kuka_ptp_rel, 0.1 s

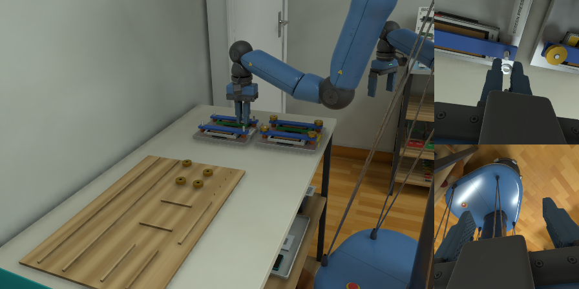R joints 16 -29 137 0 -108 -1, 243 -262 81, 0 0 -100, -26 -97 0, 94. L joints 10 8 104 0 -112 -78, 470 285 85, 0 1 -100, -93 -37 0, 15. Torso joints 713. Base. Camera -324 1152 567, 66 -61 -44, -70 -71 -6

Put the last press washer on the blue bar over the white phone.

R: PTP_REL {A1 0.06, A2 0.06, A3 -0.06, A4 0.01, A5 -0.02, A6 -0.05}
L: PTP_REL {A1 -0.20, A2 0.10, A3 -0.21, A4 -0.02, A5 0.10, A6 0.19}
L: GRIP(9.1)
